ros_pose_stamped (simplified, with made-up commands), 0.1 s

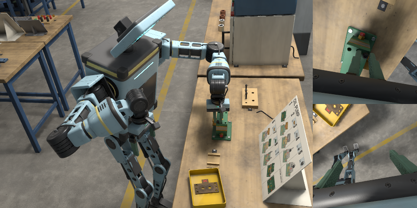R 340 -360 321, -1 0 -100, 0 -100 0, 110. L 451 117 113, 0 2 -100, -90 -43 -1, 19. Base. Camera 956 -1090 1196, -48 65 -59, 85 52 -11
right_pose: {position: {x: 0.3398, y: -0.3599, z: 0.3206}, orientation: {x: -1.000, y: 0.000, z: 0.003, w: 0.000}}
right_gripper: {position: 0.1100}
left_pose: {position: {x: 0.4512, y: 0.1172, z: 0.1128}, orientation: {x: -0.844, y: 0.536, z: 0.005, w: 0.008}}
left_gripper: {position: 0.0189}
base: {forward: 0.0000, left: 0.0000, turn_left: 0.000}

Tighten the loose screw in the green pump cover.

right_pose: {position: {x: 0.3399, y: -0.3598, z: 0.3206}, orientation: {x: -1.000, y: 0.000, z: 0.003, w: 0.000}}
left_pose: {position: {x: 0.4511, y: 0.1173, z: 0.1128}, orientation: {x: -0.949, y: 0.315, z: 0.001, w: 0.008}}
